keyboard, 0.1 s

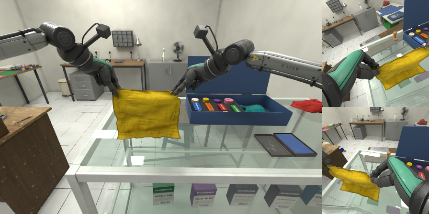R 55 186 482, -64 77 1, 2 1 100, 0, tips 14 37 125, 23 49 125, 7 49 126, -10 43 56, -22 42 51. L -157 188 478, 35 94 -1, -1 0 -100, 0, tips 14 -39 125, 24 -48 125, 5 -51 126, -10 -43 56, -22 -42 51. Base. Head 0 23. Camera 366, 0 46 89, 100 0 0

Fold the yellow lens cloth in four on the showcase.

R> f8 w9 l1 L> f8 w8
